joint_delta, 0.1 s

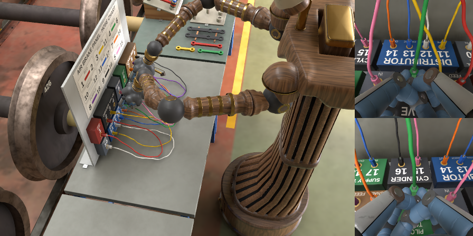R joints 31 92 -106 93 66 -61 27, 845 -96 207, 45 3 -89, 63 69 34, 0, tips 0 28 135, -29 2 100, 4 16 175, -15 -4 174. L joints 28 98 -112 93 70 -56 30, 844 96 204, 45 -2 -89, -63 70 -34, 0, tips 0 -28 135, -29 -2 100, 4 -16 174, -17 4 175. Torso joints 438. Base. Camera 221 1337 1705, 17 -62 -77, -98 -22 -4

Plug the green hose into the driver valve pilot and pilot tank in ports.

R501500499501498501502500t500507486i504498514m493489493r512506493 L500500500500498501503500t500493487i504502513m493511493r512493493 B500500500
